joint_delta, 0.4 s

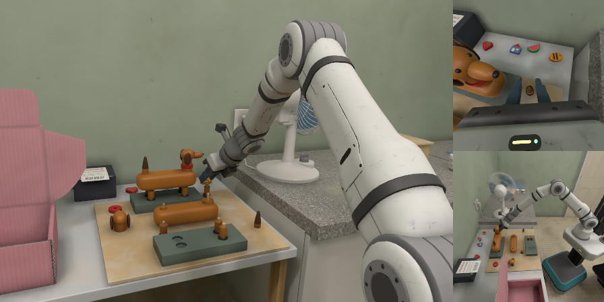R joints 30 48 85 74 21 84, 755 -311 75, 71 0 -71, 0 -100 0, 28. Torso joints 449. Camera -6 389 445, 67 -69 -26, -70 -71 5

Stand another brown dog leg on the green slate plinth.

R500523502563495433500
